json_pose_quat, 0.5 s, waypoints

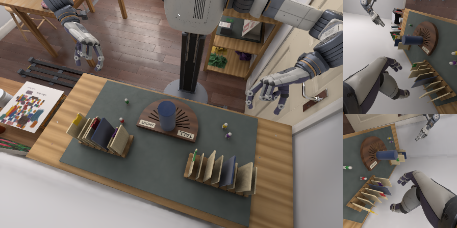R 568 -297 1205, 68 -1 -73, 2 100 0, 67, tips 15 6 125, 24 86 126, 6 88 125, -10 40 66, -21 39 60. L 581 338 1206, 68 -1 -73, 2 100 0, 67, tips 15 -6 125, 24 -86 126, 6 -88 125, -10 -40 66, -22 -39 60. Base. Camera 910 128 1678, -43 -13 -89, -27 96 -1
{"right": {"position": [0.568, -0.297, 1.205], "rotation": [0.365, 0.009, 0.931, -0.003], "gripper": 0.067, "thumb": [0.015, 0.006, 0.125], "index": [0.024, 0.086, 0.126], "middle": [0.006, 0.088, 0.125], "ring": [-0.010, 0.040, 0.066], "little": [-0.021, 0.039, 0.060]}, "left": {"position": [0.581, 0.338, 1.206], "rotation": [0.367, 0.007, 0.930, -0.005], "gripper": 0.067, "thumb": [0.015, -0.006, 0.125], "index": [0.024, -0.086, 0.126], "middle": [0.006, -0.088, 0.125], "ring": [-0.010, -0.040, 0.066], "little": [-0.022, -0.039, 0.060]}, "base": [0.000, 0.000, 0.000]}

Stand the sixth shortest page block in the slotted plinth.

{"right": {"position": [0.580, -0.297, 1.183], "rotation": [0.371, 0.011, 0.928, -0.005], "gripper": 0.028, "thumb": [0.015, 0.025, 0.125], "index": [0.024, 0.065, 0.126], "middle": [0.006, 0.065, 0.125], "ring": [-0.010, 0.040, 0.067]}, "left": {"position": [0.593, 0.337, 1.184], "gripper": 0.028, "thumb": [0.015, -0.025, 0.125], "index": [0.024, -0.065, 0.126], "middle": [0.006, -0.065, 0.125], "little": [-0.021, -0.039, 0.060]}}
